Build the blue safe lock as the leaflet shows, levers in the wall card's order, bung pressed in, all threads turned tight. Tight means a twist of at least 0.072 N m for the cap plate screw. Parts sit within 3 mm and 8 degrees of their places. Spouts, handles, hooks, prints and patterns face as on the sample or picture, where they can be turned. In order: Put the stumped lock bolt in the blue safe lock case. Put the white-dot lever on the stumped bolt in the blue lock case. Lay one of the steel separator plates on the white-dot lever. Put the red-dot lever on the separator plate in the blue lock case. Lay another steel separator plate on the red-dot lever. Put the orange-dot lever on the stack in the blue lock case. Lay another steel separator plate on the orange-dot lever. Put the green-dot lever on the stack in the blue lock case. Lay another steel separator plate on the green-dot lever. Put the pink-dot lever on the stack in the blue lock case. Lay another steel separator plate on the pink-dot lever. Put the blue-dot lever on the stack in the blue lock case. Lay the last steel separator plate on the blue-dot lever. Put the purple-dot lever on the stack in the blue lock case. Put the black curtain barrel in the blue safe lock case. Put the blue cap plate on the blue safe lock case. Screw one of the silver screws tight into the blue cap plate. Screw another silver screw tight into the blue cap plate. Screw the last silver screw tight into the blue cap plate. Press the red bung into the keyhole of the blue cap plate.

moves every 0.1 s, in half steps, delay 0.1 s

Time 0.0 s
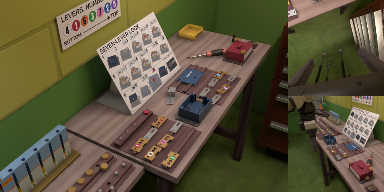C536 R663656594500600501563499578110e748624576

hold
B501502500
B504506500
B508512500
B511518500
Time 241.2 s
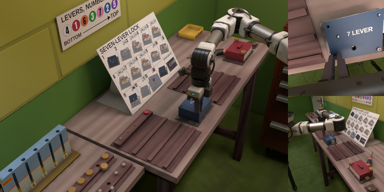C536 R543712507500600500570500571007e591655585

R500500500502620499500e501492502
R500500500502620499500
R500500500500618500500e499498498
R500500500502618499500
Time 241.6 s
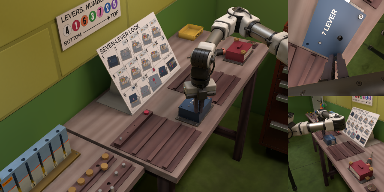C536 R543712507500600500600500493007e591653585

R500500500502618499500
R500500500502620499500
R500500500500620500500
R500500500502618499500e500494500
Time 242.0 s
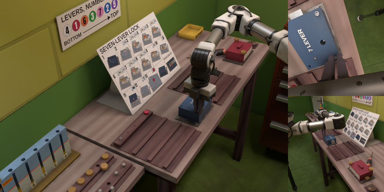C536 R543712507500600500560500420007e591650585

R500500500502618499500
R500500500502618499500
R500502500502620499500
R500502500502620499500
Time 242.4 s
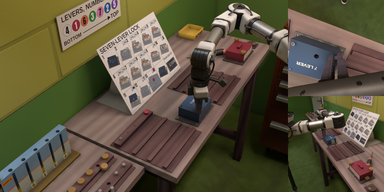C536 R543712507500600500479500402007e591648585

R500500500502618499500e500492500
R500502500502618499500
R500502500502618499500
R500502500502620499500
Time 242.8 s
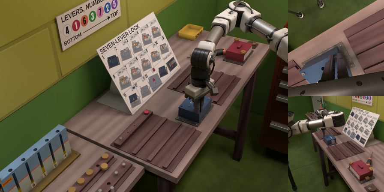C536 R543712507500600500412500452007e591646585

R501502502502618499500
R501502502502588499500
R501502502501544497500
hold
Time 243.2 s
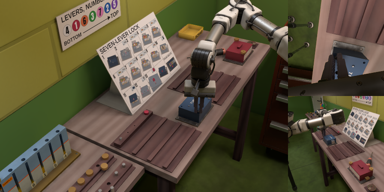C536 R543712507499600500402499517007e591643584

hold
R500502500500498500510
R500502500500498500505
hold
hold
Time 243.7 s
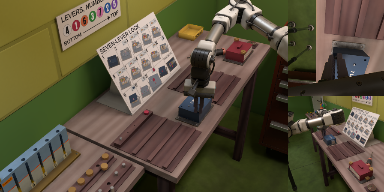C536 R543712507500600499403500523011e591643584

hold
R500500500500470500500
R500498500500424500500e499516503
R500500500500392500500
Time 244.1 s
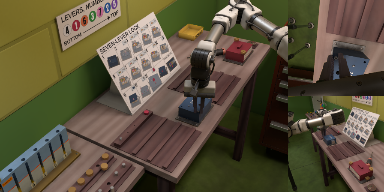C536 R543712507500600500400500508012e591643584

R500500500498384501500
R500500500498382501500
R501500502498382501500
R500500500500382500500
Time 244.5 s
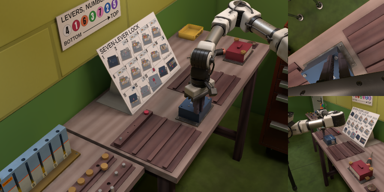C536 R543712507500600500435500424012e591647585

R500500500498382501500
R500500500498382501500
R500500500499382503500e499520503
R500500500499382503500
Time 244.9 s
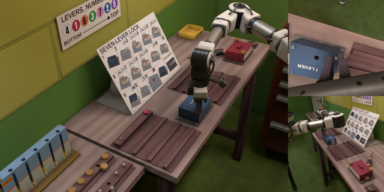C536 R543712508500600500515500401012e591650585

R500500500498382501500
R500500500500382500500
R500500500500382500500
R500500500500382500500
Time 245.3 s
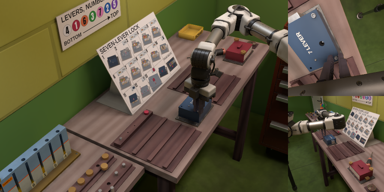C536 R543712507500600500578500437012e591651585

R500500500498382501500e500518500
R500500500498382501500
R500500500498382501500
R500500500500382500500
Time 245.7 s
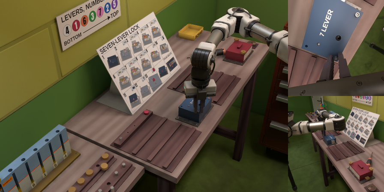C536 R543712507499600500598501517012e591654585

R500500500500382500500
R500500500500382500500e500512500
R500500500498382501500
R500500500498382501500
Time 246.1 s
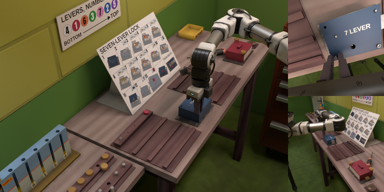C536 R543712507500600500552500586013e591655585

R500500500500384500500
R500502500500412500500
R500500500500458500500
hold
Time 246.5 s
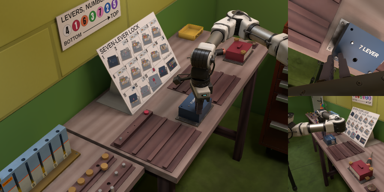C536 R543712507500600500483500599012e591657585

hold
R500500500500500500488
hold
hold
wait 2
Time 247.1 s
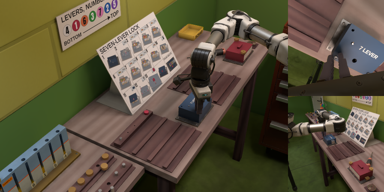C536 R543712507500600500483500598008e591657585

hold
hold
R500500500500528500500
R500500500500572500500
R500500500502604499500
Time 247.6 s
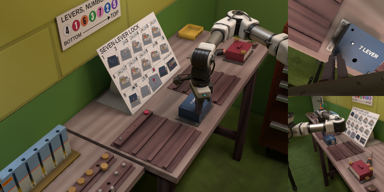C536 R543712507500600500497500600007e591656585

R500500500502614499500
R498500501502614499500e501492502
R498500501500614500500
R498500501500614500500
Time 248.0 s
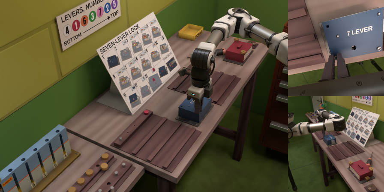C536 R543712507500600500570500571007e591654585

R498500501502616499500
R501500502502616499500e499492498
R501500502502614499500
R501500502502614499500
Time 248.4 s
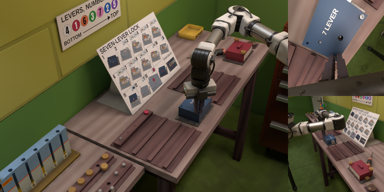C536 R543712507500600500600500506007e591653585

R501500502502614499500
R501500502502614499500
R501500502502614499500e498490497
R501500502502614499500
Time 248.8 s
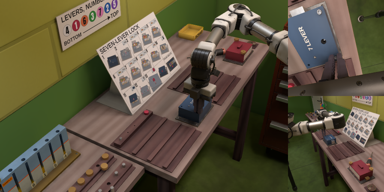C536 R543712507499600500565500424007e591649585

R501500502502616499500
R501500502501616497500
R501500502501614497500
R501500502502614499500
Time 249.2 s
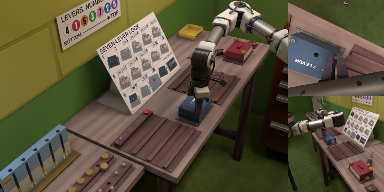C536 R543712507500600500498500400007e591647585

R503500501502614499500
R502500499502604499500e501486497
R502500499501588497500
R502500499501576497500
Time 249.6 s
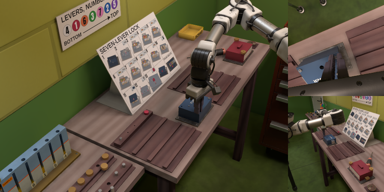C536 R543712507499600500422500437007e592643584

R500500500502574499500
R500502500500556500500
R500502500500528500500
hold
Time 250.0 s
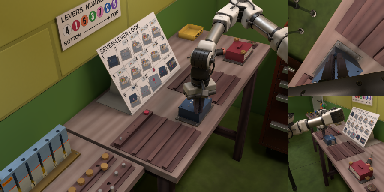C536 R543712507500600500403500477008e592640583

hold
R501502502500498500512
hold
hold
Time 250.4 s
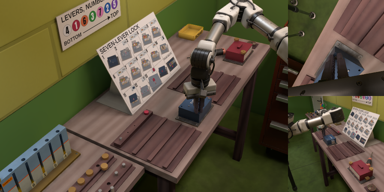C536 R543712507500600500403500478009e592640583

R500500500500500500500
hold
hold
hold
R500496500
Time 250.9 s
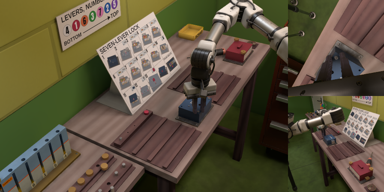C536 R544712507500600500402500478020e592640583

R497488499500498500500
R482472495500490500500
R462460487500478500500
R437466478500448500500
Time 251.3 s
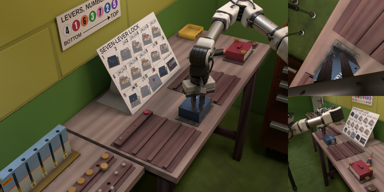C536 R541708507500600500404500473020e591639583

R416480470500420500500e435520462
R407492467500404500500e428532455
R405498468498400501500e433528451
R405502468498400501500e434526446
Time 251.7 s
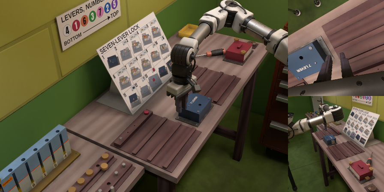C536 R521704499501600500441500419020e576643572

R405502468498400501500
R405502468499400503500
R405502468499400503500
R405502468499398503500
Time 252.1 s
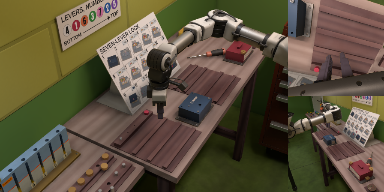C536 R504704493501600500500500400020e566647563

R405502468498398501500
R405506468498400501500
R405512468499402503500
R409524470498408504500
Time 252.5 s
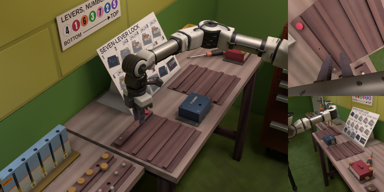C536 R483705485501600500573499431020e553651541

R419534473499420503500
R440536480499448503500
R462528487499476503500
R481516496
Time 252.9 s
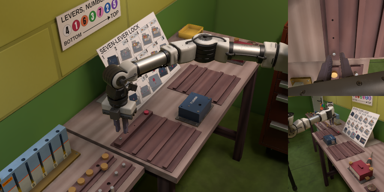C536 R470711481501600500594499465020e548654528

hold
hold
hold
R502512499
R503524498
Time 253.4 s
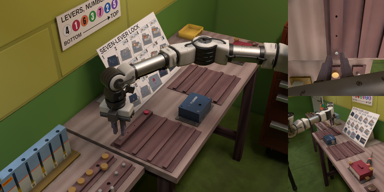C536 R469712480500600500594500466020e548655525

R503528498
R502524499
R500518500
R500512500
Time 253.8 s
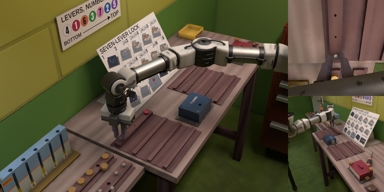C536 R470717480500600500594500466020e548658526

hold
hold
hold
R499500503500500500480
hold
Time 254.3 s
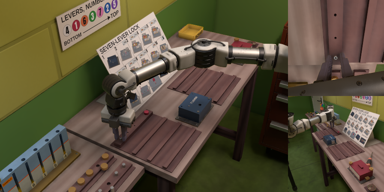C536 R469718480500600500594500466020e548659526

hold
hold
hold
hold
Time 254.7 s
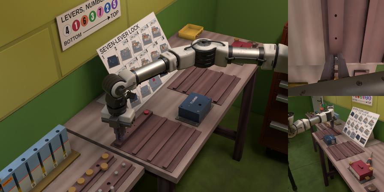C536 R469719480500600500594500466008e548659526

hold
hold
R500482500
R503460501500496500500
R516436509500478500500
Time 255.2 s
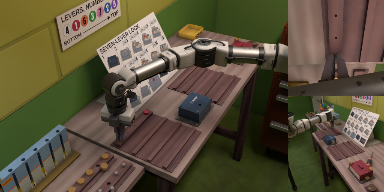C536 R469716480500600500594500466008e548658526

R532426519500454500500
R553438534500426500500
R571464544500406500500
R582486548499396498500
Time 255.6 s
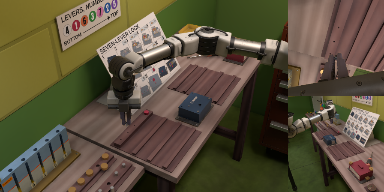C536 R480703487499600501599501514008e553650541

R585494551499394498500
R585498551499394498500
R585500551499392498500
R585502551499392498500e559514579
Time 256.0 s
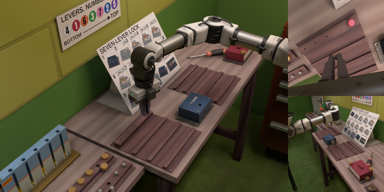C536 R497702497499600500561501579008e563650560

R585502551499394498500e558518571
R585502551499394498500
R583504550499394498500
R583512550499398498500
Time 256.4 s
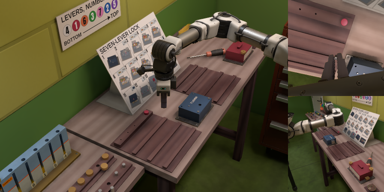C536 R514702508499600500489500599008e577653575

R578518546499408498500
R562522538500438500500
R543520524500470500500
R522514511
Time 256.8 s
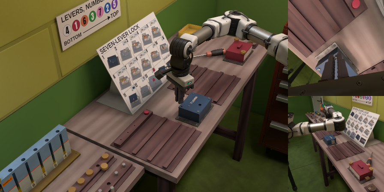C536 R527706516499600500446500584008e587656583

hold
hold
hold
R498502501
R498506501
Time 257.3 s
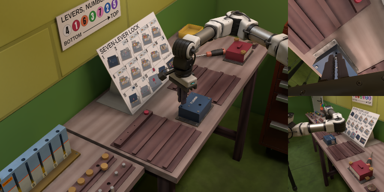C536 R528707517500600500444500583008e589657584

R497510499
R499512498
R500510500
R502508499
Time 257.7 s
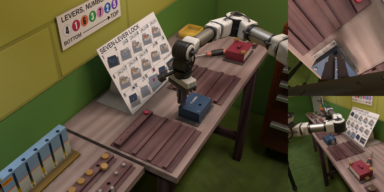C536 R528709517500600500444500583008e589658584

R502506499
hold
R500502500
hold
hold
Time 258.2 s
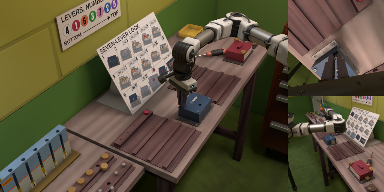C536 R528710517500600500445500583008e589659584

hold
R500502500
R500506500
R500508500
R500508500
hold
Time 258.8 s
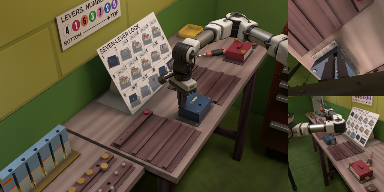C536 R528711517500600500445500583008e589660584

R500502500
hold
hold
R500502500500548500500
R500502500502596499500e498502501
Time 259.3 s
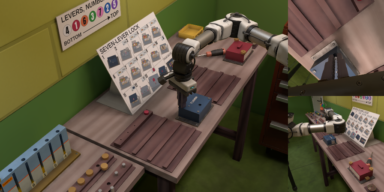C536 R528712517499600500455500589008e589659585

R500502500501620497500
R500502500501622497500
R500502500500622500500
R500502500500622500500
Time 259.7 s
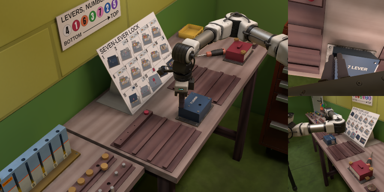C536 R528712517500600500539500592008e589659585

R500502500502622499500e501502502
R500502500502622499500
R500502500502622499500
R500502500502622499500
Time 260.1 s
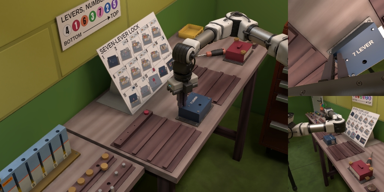C536 R528712517499600500592500539008e589658585

R500502500500622500500
R500502500500622500500
R500502500501620497500e500496500
R499502498501620497500
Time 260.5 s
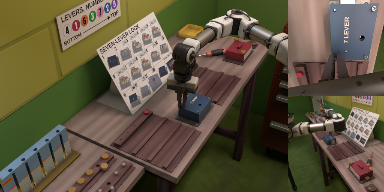C536 R528712517500600500583500445008e589656584

R499502498502622499500e499498498
R500502500502622499500
R500502500500622500500e500496500
R500502500502622499500
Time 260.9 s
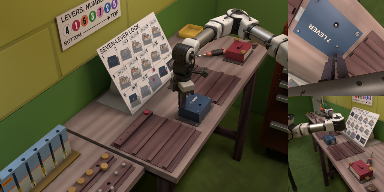C536 R528712517500600500511500401008e589655584

R500502500502622499500
R500502500502620499500e500496500
R500502500502620499500
R500502500502622499500
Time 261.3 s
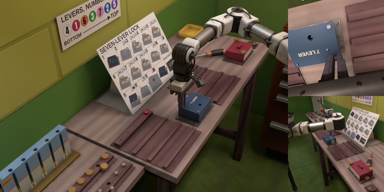C536 R528712517500600500431500428008e590653584

R500502500502622499500
R500502500502622499500
R500502500501622497500e499492498
R500502500501614497500
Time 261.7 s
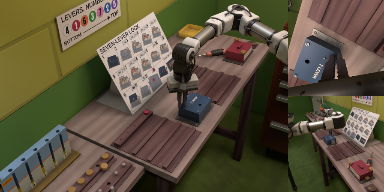C536 R528712517500600500400500508008e590650584

R500502500502572499500
R500502500502528499500
hold
hold
